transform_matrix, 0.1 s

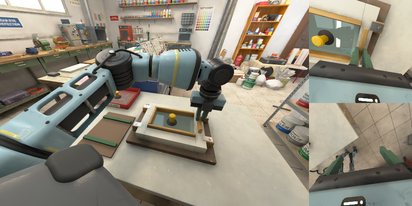R 429 -350 197, 0 0 -100, 0 -100 0, 110. L 579 74 103, 4 0 -100, 34 -94 1, 12. Base. Camera 194 50 422, 66 46 -59, 57 -82 0
right matrix: 1.000 -0.001 0.001 0.429 -0.001 -1.000 0.000 -0.350 0.001 0.000 -1.000 0.197; gripper: 0.110
left matrix: 0.939 0.342 0.037 0.579 0.342 -0.940 0.002 0.074 0.036 0.011 -0.999 0.103; gripper: 0.012
base: 0.000 0.000 0.000

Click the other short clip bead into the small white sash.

left matrix: 0.937 0.342 0.070 0.575 0.342 -0.940 0.017 0.086 0.071 0.008 -0.997 0.111; gripper: 0.000
